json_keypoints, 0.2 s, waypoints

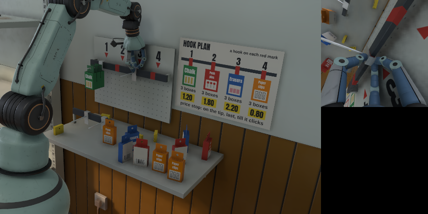R 578 30 307, 23 -1 -97, 97 0 23, 10, tips 0 -27 146, 6 4 145, -5 3 146. Base. Camera -575 -799 626, 81 48 -34, 53 -85 6
{"arm": {"points": [550.2, 30.9, 423.3, 563.1, 29.6, 303.0, 592.7, 29.7, 310.0], "thumb": [0.0, -26.6, 145.9], "index": [5.7, 3.6, 145.4], "middle": [-5.3, 3.5, 145.7]}, "base": [0.0, 0.0, 0.000]}

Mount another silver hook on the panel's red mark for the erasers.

{"arm": {"points": [550.7, 30.9, 420.1, 564.8, 29.6, 300.2, 591.6, 29.7, 306.5], "thumb": [0.0, -14.0, 141.1], "index": [-8.6, -5.0, 135.2], "middle": [9.5, -5.7, 135.2]}, "base": [-0.2, 0.1, 0.000]}
